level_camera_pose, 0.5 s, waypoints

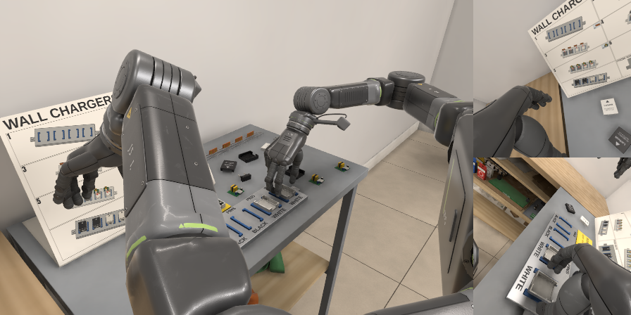R 135 483 747, 0 100 -1, -68 -1 -73, 55, tips 14 11 124, 24 82 126, 6 81 125, -10 42 59, -22 41 53. L -174 316 425, 0 100 0, 91 0 -42, 96, tips 15 12 123, 21 -106 124, 4 -106 125, -13 -107 122, -28 -104 102. Base. Camera 525, 1 48 88, 100 -3 0
R534621437500600499432499427055t500500500i500500500m500500500r500500500l500500500 L456579356500600500591500458096t500500500i500500500m500500500r500500500l500500500 B500500500

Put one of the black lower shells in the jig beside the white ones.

R526614455499600503404500473067t500495500i500506500m500507500r500499506l500499505 L457579356
